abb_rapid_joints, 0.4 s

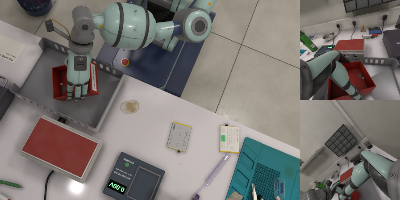R joints 29 24 20 119 63 -82 64, 556 -271 290, 32 92 -25, 94 -34 -5, 96, tips 15 -12 123, 21 106 124, 4 106 125, -13 107 122. L joints 68 -2 -59 72 25 -95 92, 650 -81 105, 5 -30 -95, -85 -51 12, 96, tips 15 11 123, 21 -102 125, 4 -100 126, -13 -101 122. Torso joints 287. Camera 895 227 1010, -30 -7 -95, -40 91 6
T_ROB_R: MoveAbsJ [28.6,23.6,20.1,118.9,63.5,-82.2,64.4], vmax, fine, tool0;
T_ROB_R: g_MoveTo 96.0;
T_ROB_R: Set_thumb [14.9,-12.0,123.1];
T_ROB_R: Set_index [21.1,105.6,124.2];
T_ROB_R: Set_middle [3.9,106.3,125.3];
T_ROB_R: Set_ring [-12.6,106.7,121.6];
T_ROB_L: MoveAbsJ [68.0,-2.0,-59.4,71.9,25.5,-94.9,92.1], vmax, fine, tool0;
T_ROB_L: g_MoveTo 96.0;
T_ROB_L: Set_thumb [15.2,11.2,123.3];
T_ROB_L: Set_index [20.6,-101.8,125.4];
T_ROB_L: Set_middle [3.9,-100.0,125.8];
T_ROB_L: Set_ring [-12.7,-101.0,121.7];
Set_torso [287.1];

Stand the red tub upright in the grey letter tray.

T_ROB_L: MoveAbsJ [62.6,2.8,-59.3,81.1,21.0,-89.4,97.1], vmax, fine, tool0;
T_ROB_L: g_MoveTo 82.1;
T_ROB_L: Set_thumb [15.4,-16.1,127.3];
T_ROB_L: Set_index [19.5,-93.2,127.4];
T_ROB_L: Set_middle [4.7,-89.0,125.6];
T_ROB_L: Set_ring [-12.7,-97.0,122.7];
